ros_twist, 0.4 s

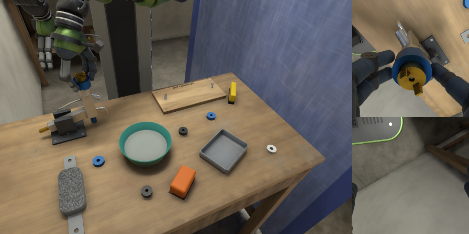R 155 -221 106, 18 0 -98, 98 0 18, 126, tips 0 -75 146, 12 74 147, -12 74 147. L 393 -45 180, -1 1 -100, 95 -32 -1, 41, tips 0 31 146, 12 -27 147, -12 -27 147. Camera 923 180 563, -71 6 -70, 3 100 6

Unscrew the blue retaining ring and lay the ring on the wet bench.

right_twist: {linear: {x: 0.000, y: 0.000, z: 0.000}, angular: {x: 0.00, y: 0.00, z: 0.00}}
right_gripper: {position: 0.126}
right_thumb: {thumb_x: 0.000, thumb_y: 0.000, thumb_z: 0.000}
right_index: {index_x: 0.000, index_y: 0.000, index_z: 0.000}
right_middle: {middle_x: 0.000, middle_y: 0.000, middle_z: 0.000}
left_twist: {linear: {x: 0.001, y: -0.001, z: -0.001}, angular: {x: 0.00, y: 0.00, z: -0.10}}
left_gripper: {position: 0.023}
left_thumb: {thumb_x: 0.000, thumb_y: -0.029, thumb_z: -0.010}
left_index: {index_x: 0.000, index_y: 0.025, index_z: -0.007}
left_middle: {middle_x: 0.000, middle_y: 0.026, middle_z: -0.007}
